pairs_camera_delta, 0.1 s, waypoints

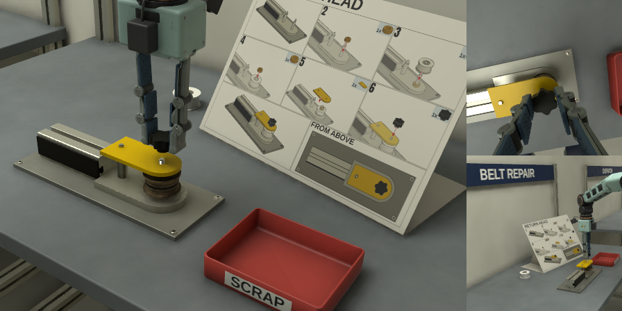R -95 -32 833, -5 87 49, 86 28 -42, 33. Camera 504, 5 -87 -49

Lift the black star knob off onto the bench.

position x=+12 y=-6 z=+13 rotation rx=+0.0 ry=-0.5 rz=-0.3 grip=-33
